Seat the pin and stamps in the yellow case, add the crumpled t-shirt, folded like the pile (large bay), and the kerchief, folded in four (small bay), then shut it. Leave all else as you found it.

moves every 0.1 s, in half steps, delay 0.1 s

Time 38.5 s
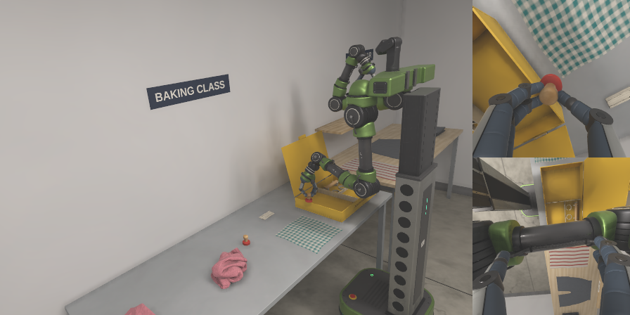C518 R694576741500600499433501574126t500425646i512574647m488574647e661600776 L590721695500600500400500492017t500516644i512481646m488482646e651683624

hold
L531498527500510500500
L559500557500518500500
L582502579500526500500
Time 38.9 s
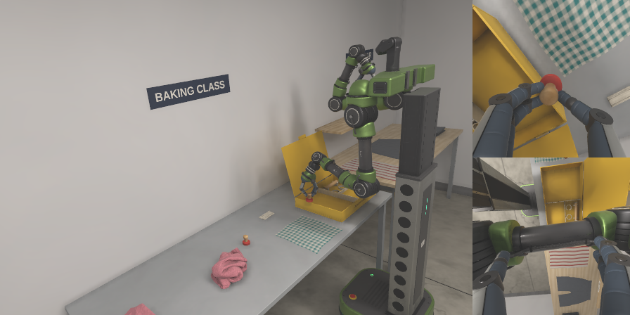C518 R694576741500600499433501574126t500425646i512574647m488574647e661600776 L592721698500600500400500495017t500516645i512481646m488483646e650683624

L586502586500526500500
L588502585500526500500
L588502585501526497500
L588502585501526497500
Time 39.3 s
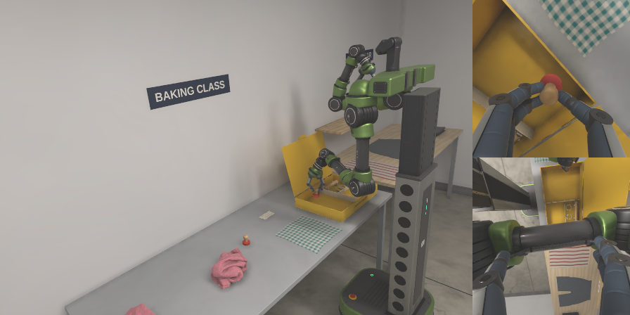C518 R694576741500600499433501574126t500425646i512574647m488574647e661600776 L609722715499600499401499513017t500516645i512481646m488483646e646684630

L586502584501528497500
L586502584500528500500
L586502584502526499500
L586502586502526499500
